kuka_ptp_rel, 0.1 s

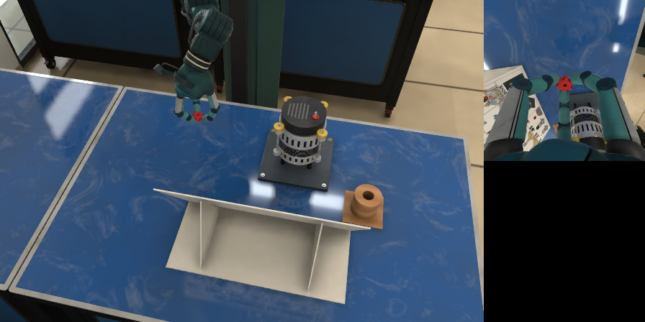R joints -70 19 102 -36 -98 -129, 284 369 168, 0 -1 -100, -99 -11 0, 23, tips 0 -19 152, 18 10 152, -17 10 152. Torso joints 774. Base. Camera 614 1116 981, -33 -53 -78, -84 54 -1

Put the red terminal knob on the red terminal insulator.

PTP_REL {A1 -2.69, A2 1.09, A3 0.56, A4 1.36, A5 0.39, A6 -3.33}
GRIP(7.8)
